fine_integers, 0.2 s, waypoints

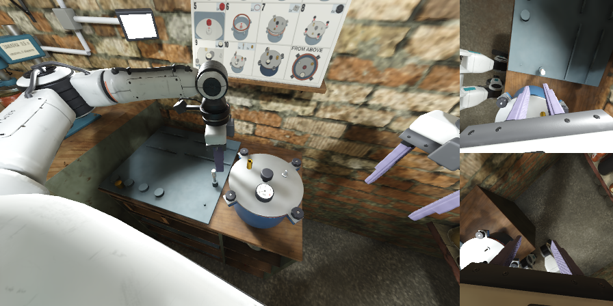R 440 -216 268, 0 0 -100, -66 -75 0, 80. L 422 199 186, 0 -1 -100, 90 44 0, 36. Base. Head 25 46. Camera 143 34 567, 63 29 -72, 42 -91 0
43967,-21592,26810,29364,-11115,12,8004,42201,19937,18576,16536,26631,-96,3620,0,0,0,4355,8046

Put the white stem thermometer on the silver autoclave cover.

43974,-21583,26823,29335,-11162,11,8004,43100,23268,15240,16364,26775,6,3620,-48,-6,4,4355,7998
